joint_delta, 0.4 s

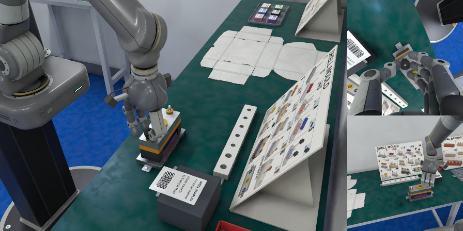R joints -4 12 -5 119 -13 62 -169, 483 9 117, -7 4 -100, -85 52 8, 22, tips 0 -23 175, 30 16 176, 0 22 179, -30 16 176. Torso joints 668. Camera 870 -525 670, -40 68 -61, 88 47 -5

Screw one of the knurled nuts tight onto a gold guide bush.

R469484452525554462929485t500510497i500499499m500490497r500499500
